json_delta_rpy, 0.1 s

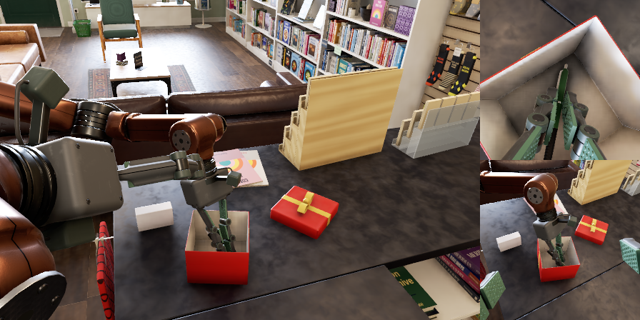R 492 -288 375, 48 69 -54, 87 -34 35, 138. L 647 -109 43, 17 -38 -91, -91 -41 0, 9. Camera 491 -663 632, 27 81 -52, 95 -30 3

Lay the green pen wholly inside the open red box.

{"left": {"position": {"x": 0.1, "y": 0.3, "z": -2.2}, "rotation": {"roll": 0.5, "pitch": 0.2, "yaw": 0.0}, "grip": 0.05}}
